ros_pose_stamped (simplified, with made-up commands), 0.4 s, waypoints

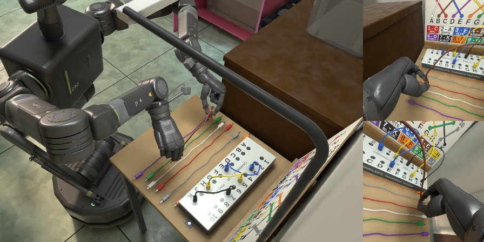R 503 -107 110, 4 -11 -99, 78 -62 10, 0, tips 16 36 124, 17 58 126, 7 45 63, -10 42 56, -22 42 51. L 554 96 128, 12 -51 -85, -98 -22 0, 2, tips 16 -35 124, 16 -57 126, 7 -46 63, -10 -43 56, -22 -42 51. Base. Camera 714 -543 900, -24 57 -79, 92 39 0
right_pose: {position: {x: 0.5033, y: -0.1073, z: 0.1103}, orientation: {x: 0.900, y: 0.432, z: -0.007, w: 0.059}}
right_gripper: {position: 0.0004}
right_thumb: {thumb_x: 0.0158, thumb_y: 0.0361, thumb_z: 0.1240}
right_index: {index_x: 0.0166, index_y: 0.0583, index_z: 0.1260}
right_middle: {middle_x: 0.0068, middle_y: 0.0448, middle_z: 0.0628}
right_ring: {ring_x: -0.0100, ring_y: 0.0421, ring_z: 0.0562}
right_little: {little_x: -0.0218, little_y: 0.0418, little_z: 0.0507}
left_pose: {position: {x: 0.5538, y: 0.0960, z: 0.1276}, orientation: {x: 0.751, y: -0.601, z: 0.214, w: 0.171}}
left_gripper: {position: 0.0016}
left_thumb: {thumb_x: 0.0156, thumb_y: -0.0349, thumb_z: 0.1239}
left_index: {index_x: 0.0160, index_y: -0.0574, index_z: 0.1256}
left_middle: {middle_x: 0.0067, middle_y: -0.0455, middle_z: 0.0630}
left_ring: {ring_x: -0.0105, ring_y: -0.0431, ring_z: 0.0556}
left_little: {little_x: -0.0222, little_y: -0.0422, little_z: 0.0507}
base: {forward: 0.0000, left: 0.0000, turn_left: 0.000}

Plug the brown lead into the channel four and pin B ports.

right_pose: {position: {x: 0.5490, y: -0.1015, z: 0.1365}, orientation: {x: 0.924, y: 0.362, z: 0.120, w: -0.005}}
right_thumb: {thumb_x: 0.0168, thumb_y: 0.0442, thumb_z: 0.1218}
right_index: {index_x: 0.0178, index_y: 0.0481, index_z: 0.1227}
right_middle: {middle_x: 0.0068, middle_y: 0.0448, middle_z: 0.0626}
right_ring: {ring_x: -0.0105, ring_y: 0.0416, ring_z: 0.0569}
right_little: {little_x: -0.0215, little_y: 0.0418, little_z: 0.0506}
left_pose: {position: {x: 0.5856, y: 0.0790, z: 0.1475}, orientation: {x: 0.779, y: -0.565, z: 0.220, w: 0.160}}
left_gripper: {position: 0.0000}
left_thumb: {thumb_x: 0.0183, thumb_y: -0.0429, thumb_z: 0.1219}
left_index: {index_x: 0.0177, index_y: -0.0494, index_z: 0.1223}
left_middle: {middle_x: 0.0066, middle_y: -0.0446, middle_z: 0.0635}
left_ring: {ring_x: -0.0107, ring_y: -0.0434, ring_z: 0.0555}
left_little: {little_x: -0.0218, little_y: -0.0422, little_z: 0.0506}
